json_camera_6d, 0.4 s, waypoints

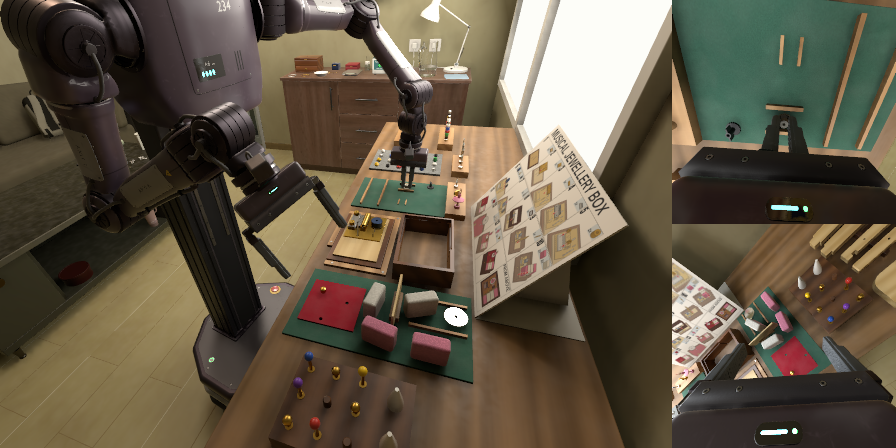R -38 33 500, 57 77 30, -72 64 -27, 110. L 236 -134 1053, 5 80 59, -95 -14 28, 11. Base. Camera 550, -5 -81 -59
{"right": {"position": [-0.038, 0.033, 0.500], "rotation": [0.395, 0.063, -0.917, -0.723, 0.637, -0.268], "gripper": 0.110}, "left": {"position": [0.236, -0.134, 1.053], "rotation": [-0.312, 0.576, -0.756, -0.949, -0.143, 0.282], "gripper": 0.011}, "base": [0.000, 0.000, 0.000]}

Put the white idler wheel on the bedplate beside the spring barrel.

{"right": {"position": [-0.038, 0.033, 0.500], "rotation": [0.396, 0.066, -0.916, -0.725, 0.635, -0.268], "gripper": 0.110}, "left": {"position": [0.234, -0.147, 1.040], "rotation": [-0.311, 0.578, -0.754, -0.949, -0.139, 0.284], "gripper": 0.007}, "base": [-0.001, 0.000, 0.000]}
